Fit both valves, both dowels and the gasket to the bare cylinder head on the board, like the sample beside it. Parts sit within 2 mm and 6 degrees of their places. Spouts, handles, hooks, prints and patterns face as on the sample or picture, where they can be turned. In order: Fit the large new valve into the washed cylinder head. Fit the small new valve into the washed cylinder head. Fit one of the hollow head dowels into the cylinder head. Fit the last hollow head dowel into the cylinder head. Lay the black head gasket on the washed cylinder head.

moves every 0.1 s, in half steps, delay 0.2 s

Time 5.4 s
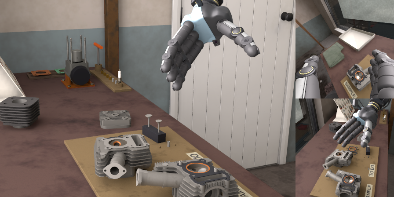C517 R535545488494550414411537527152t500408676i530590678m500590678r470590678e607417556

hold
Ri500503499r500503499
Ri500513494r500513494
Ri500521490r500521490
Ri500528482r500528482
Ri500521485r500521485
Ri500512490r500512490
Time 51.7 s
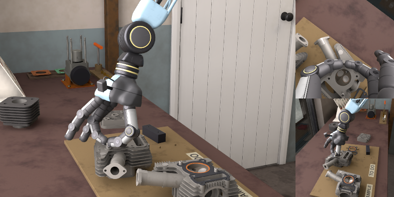C517 R476604514474592470418495556002t500484658i530597675m500509660r470597675e562454572

hold
hold
hold
hold
hold
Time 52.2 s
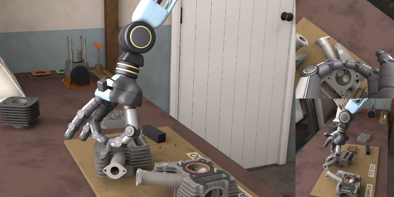C517 R476604514473592470418495556002t500484658i530599674m500509660r470600674e562454573

R500502500
hold
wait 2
Rt500502499m500497499
Rt500501500m500499500
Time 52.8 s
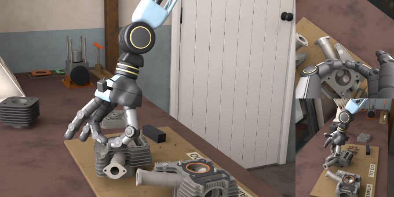C517 R476604514473592470418495556002t500484658i530599674m500509660r470600674e561454572

Rt500499500m500501500
hold
Rt500498499m500501499
Rm500501499
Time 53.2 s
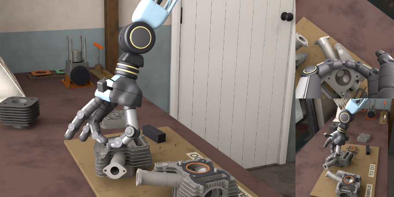C517 R476604514473592470418495556004t500483659i530599674m500511661r470600674e561454572

Rt500494500i500502499m500505500r500502499
Rt500493500i500513492m500510500r500513492
Rt500495500i500516490m500509500r500516490
Rt500502500i500516490m500501500r500516489
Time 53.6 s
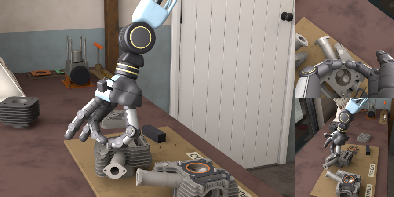C517 R476604514473592470418495556010t500480658i530600674m500513660r470600674e561454572

R501486502t500501500i500514490m500501500r500513490
R501466502502498499500t500497500i500510492m500504500r500510492
R502452516504492500500t500492500i500507494m500509500
R501450536509486501500t500489500m500511500r500504497
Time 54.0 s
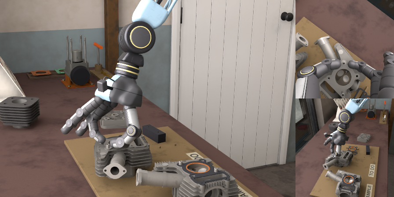C517 R476602514474592470418495556017t500478658i530619662m500518660r470619662e563452573

R502464559513478499500t500488501m500512500r500502498
R503480572516470498500t500488505m500512504
R504498576520464496500t500488509i500501499m500511509
R503506572522460496500t500493507m500508508
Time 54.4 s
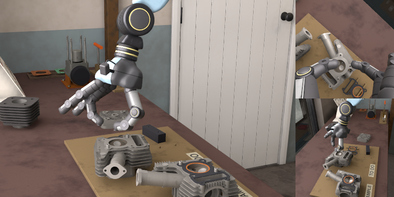C517 R477593523477594474411491544040t500467658i530624658m500531660r470624657e569448578

R503514566523456493500r500501500
R502518564523454493500t500498502e486524519
R502522564522454491500t500497502e484528519
R502524564520454490500t500499500e481530516
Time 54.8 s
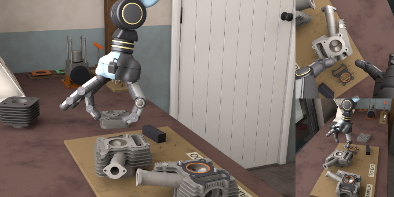C517 R478595539487598484401489513059t500458666i530625657m500540668r470625656e568452583

R501532562518456491500t500501498e479532517
R504542563515460490500t500501498e480536519
R505550561513468490500t500501499e479540517
R504556552510476494500
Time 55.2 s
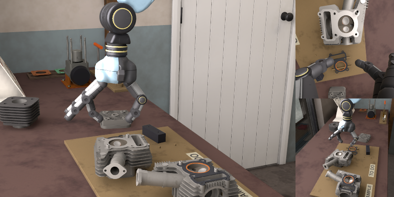C517 R479600551497600494402496481061t500457668i530625657m500541669r470625657e565457587

R503550533507484495500
R500538517
R500522504502498499500
hold
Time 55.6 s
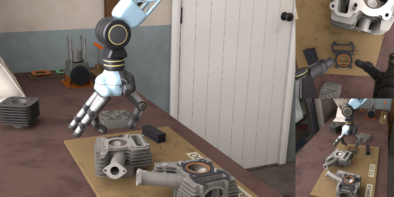C517 R480612563504600501408504462060t500457666i530625657m500541669r470625657e559467590

hold
R502512499501498502500
R503524501501496502500
R502528499
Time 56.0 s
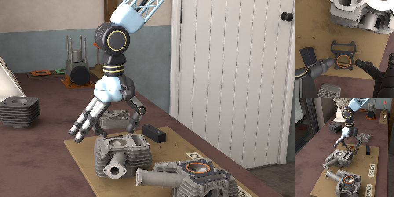C517 R480614563504600502408504461060t500457666i530625657m500541669r470625657e559468590

R500522500
R500516500
R500510500
hold
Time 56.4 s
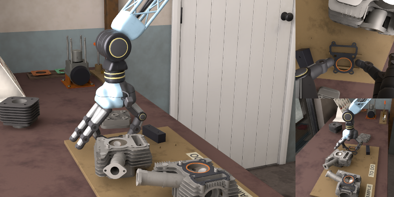C517 R480620563503600502409504460060t500457666i530625657m500541669r470625657e557470590

R500502500
hold
hold
R500504500t500502498m500498497
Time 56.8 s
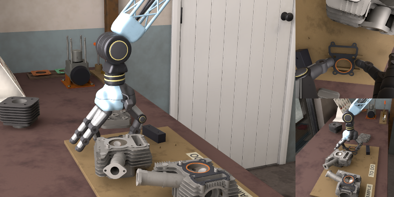C517 R480621563503600502409503460060t500457666i530625657m500541669r470625657e556471590

R500508500t500505493m500495493
R500510500t500506492m500495492
Rt500503494m500495494
R502502499t500501497m500495497
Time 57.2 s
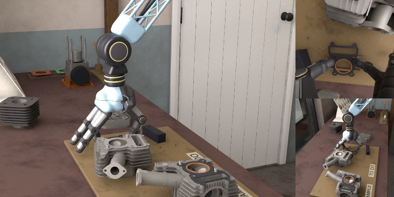C517 R480622563503600502409503460055t500459665i530625657m500538666r470625657e556472590

Rt500501498m500500501
Rt500502499
Rt500504500
Rt500505500
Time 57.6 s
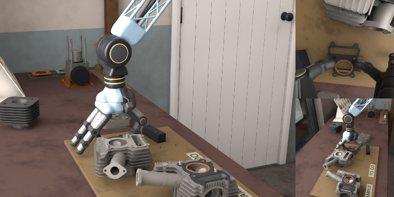C517 R480623563503600502409503460050t500462658i530625657m500535661r470625657e555472589

R500500500499500498500t500501501m500497499
R500496500t500503500i500496503m500494498r500498502
R498490501t500504500i500493506m500490497r500493506
R500476500t500505499i500493506r500491508
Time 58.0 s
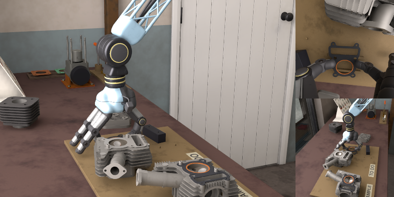C517 R480623563503600502409503460051t500463659i530625657m500537662r470625657e556472590

R500466500i500492506r500491507
R500458500i500492506r500492506e516478509
R500458500i500492506r500492506
R500466500i500492505r500492505
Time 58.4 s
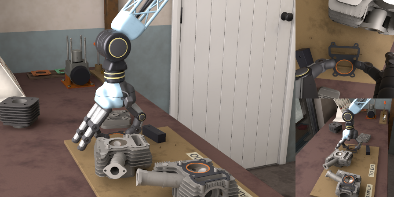C517 R480617563503600502409504459050t500462660i530616664m500535661r470616665e558468590

R500478500i500492505r500492505
R500488500i500492505r500496503
Ri500492505r500494503
Ri500492505
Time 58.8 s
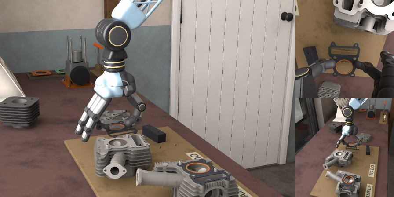C517 R480611563503600502409504459050t500462660i530607670m500535661r470606671e560465591

Ri500494503r500501499
Ri500505497r500502499
Rt500503499i500505497m500495499r500502499
Rr500502499
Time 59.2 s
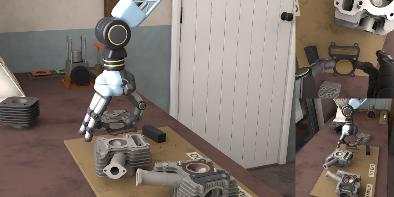C517 R480610563504600502409504460050t500462660i530598675m500535661r470599676e560465591

Ri500505497r500502499
Ri500505497
Ri500505497
Rt500502499i500505497m500497499r500502499
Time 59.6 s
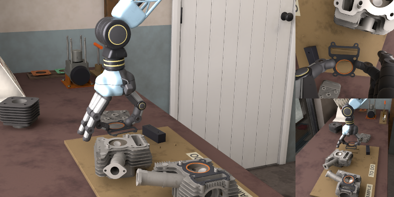C517 R480610563504600502409504460050t500462660i530604672m500535662r470601674e560465591

Ri500505497
hold
hold
R500480496500496500500
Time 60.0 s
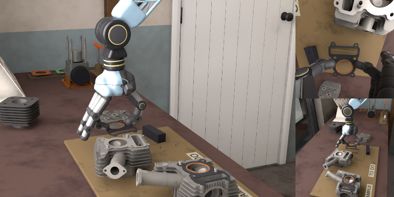C517 R480610563504600502409504460050t500462659i530611668m500536662r470603673e560465591

R503456490500492500500
R504430483498488501500
R506416476498482501500
R506410472500474500500e536458499
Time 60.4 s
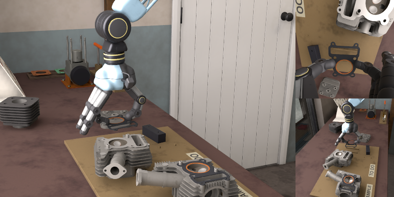C517 R481604562503600502410504456050t500462659i530612667m500536662r470604673e562462590

R506412472500470500500
R505416470497466499500
R506420467497460499500
R507426465498456501500
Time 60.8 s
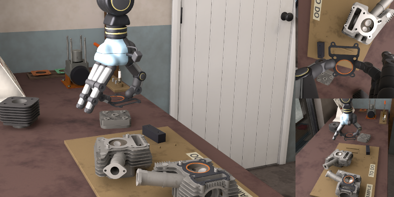C517 R482585556502600502421502439050t500462659i530612667m500536662r470604673e570453589

R508432460498456501500
R508438456498454501500e517486504
R510444451498452501500i500505497r500502499
R512458444498452501500
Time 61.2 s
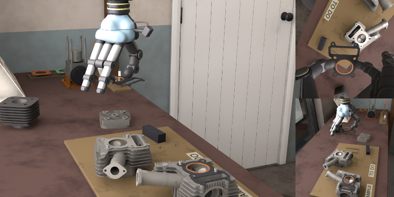C517 R484567546500600501449501414050t500462659i530612667m500536662r470604673e577446589

R513476437498454501500i500505496
R512508437500458500500r500502499
R510540444500460500500i500503498
R508564456498460501500t500501499i500505496
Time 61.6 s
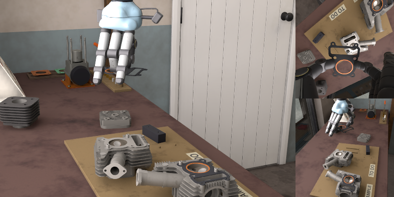C517 R486561535499600500479500402050t500462659i530617664m500536662r470605672e578444588

R507578469498462501500e461546511
R504588479498468501500e460550512
R502592484499474503500e461550509
R503590490499478503500
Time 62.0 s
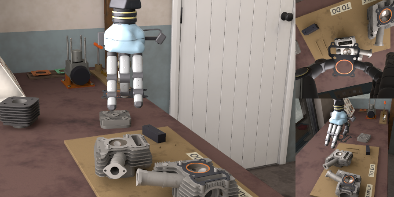C517 R487579526500600499510499401050t500462659i530621660m500535661r470607671e568454588

R505582496499484503500
R502562499501490502500
R500540500500496500500
R500520500
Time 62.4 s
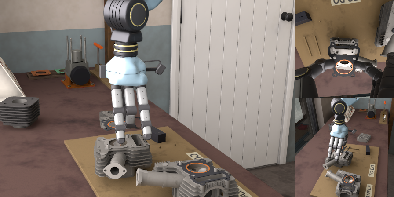C517 R488596524499600499523500403050t500462659i530622660m500535661r470607671e561463589

hold
hold
hold
R500500500
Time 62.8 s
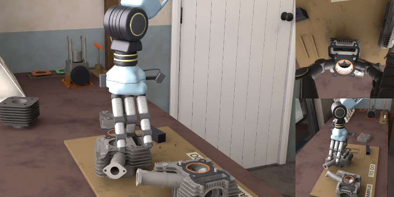C517 R488599524499600499523499403050t500462659i530622660m500535661r470607671e560465589

R500504500
R499508498
R499512498
R499512498
R500510500
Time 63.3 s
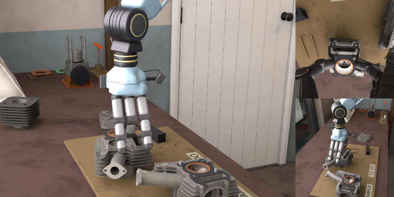C517 R488600524499600499523499403050t500462659i530622660m500535661r470607671e559466588

R500510500
R500508500
R500508500
R500506500
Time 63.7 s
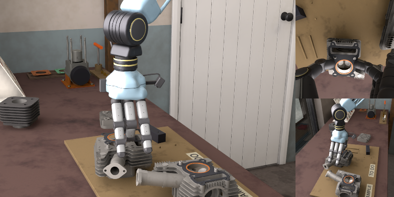C517 R488602524499600499523499403050t500462659i530622660m500535661r470607671e558467588

R500506500
R500506500
hold
hold
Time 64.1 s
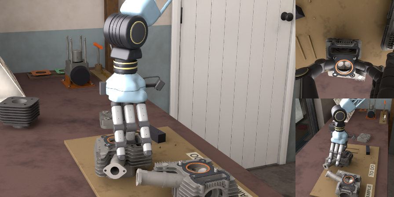C517 R488604524499600499523499403050t500462659i530622660m500535661r470607671e558467588

Ri500502498r500502499
Rt500501500i500501499m500499500r500501499
Rt500500501i500499500m500500501r500499500
Rt500499501i500499501m500501501
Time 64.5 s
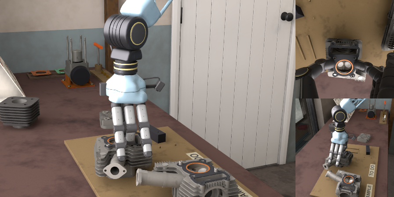C517 R488604524499600499523499403050t500462659i530622659m500535661r470608670e558467588

R501496502m500501502r500499500
Rt500499501m500502502r500502499
Rt500497504m500502504r500504498
Rt500497505m500503504r500506497
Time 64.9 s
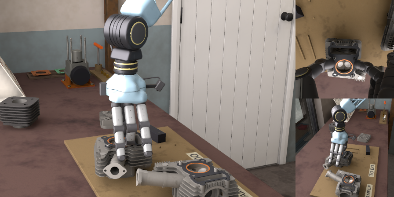C517 R488604524499600499524499403052t500461660i530622659m500536663r470602674e558467588

hold
Rr500503498
Rt500498501i500501499r500507495
Rt500498501m500500501r500506496
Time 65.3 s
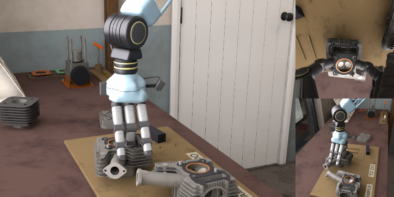C517 R488604524499600499523499403058t500459664i530622660m500540667r470607671e558467588

R500496500t500494505m500503506r500508494
R500490500t500491511i500502498m500503509r500509493
R500478500t500489510m500507508r500510492e508492510
R503466501m500509507r500508493e514486509
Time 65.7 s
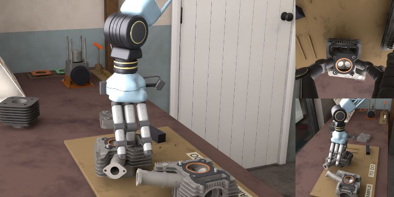C517 R488603524499600499523500403059t500458666i530622659m500541669r470613667e558467588

R507450501i500501499m500507503r500505495e522472506
R513436499r500502498e530464505
R518428501e536456505
R523428504r500503497e540456508
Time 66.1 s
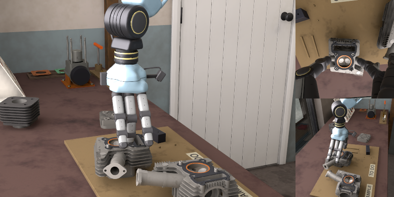C517 R489594524498600499523499403081t500446676i530624657m500550678r470620661e563461589

R527432502r500505496
R527442502
R522458502
R516472502r500504496
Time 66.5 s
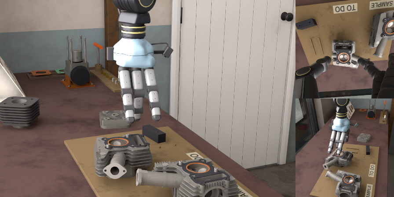C517 R494579524498600499523499403081t500447676i530624657m500551678r470620661e572451590

R509488501
Rr500503497
Rr500504496
Rr500503497
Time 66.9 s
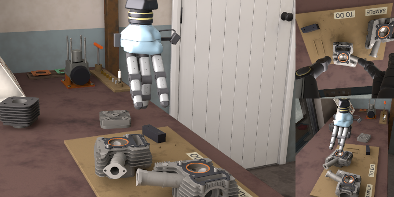C517 R497574525499600499523499403081t500447676i530624657m500551678r470622660e575448591

Rr500504496
hold
hold
hold
